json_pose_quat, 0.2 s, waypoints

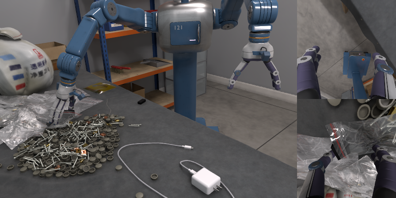R 613 -516 22, -8 -33 -94, 98 -21 -2, 89, tips 0 -35 152, 12 71 147, -12 71 147. L 659 226 154, 0 0 -100, 0 -100 0, 126, tips 0 75 145, 12 -74 147, -12 -74 147. Camera 1449 -13 450, -91 -15 -40, -13 99 -7
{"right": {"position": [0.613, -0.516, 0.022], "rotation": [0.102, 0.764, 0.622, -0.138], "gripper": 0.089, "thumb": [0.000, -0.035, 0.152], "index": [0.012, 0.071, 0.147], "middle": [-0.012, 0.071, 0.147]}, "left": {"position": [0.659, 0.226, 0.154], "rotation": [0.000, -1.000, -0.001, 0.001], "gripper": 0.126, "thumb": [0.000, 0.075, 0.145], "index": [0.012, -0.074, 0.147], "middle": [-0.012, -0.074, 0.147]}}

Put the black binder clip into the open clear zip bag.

{"right": {"position": [0.613, -0.516, 0.021], "rotation": [0.104, 0.764, 0.622, -0.137], "gripper": 0.080, "thumb": [0.000, -0.026, 0.150], "middle": [-0.012, 0.071, 0.146]}, "left": {"position": [0.659, 0.225, 0.154], "rotation": [0.000, -1.000, -0.001, 0.000]}}
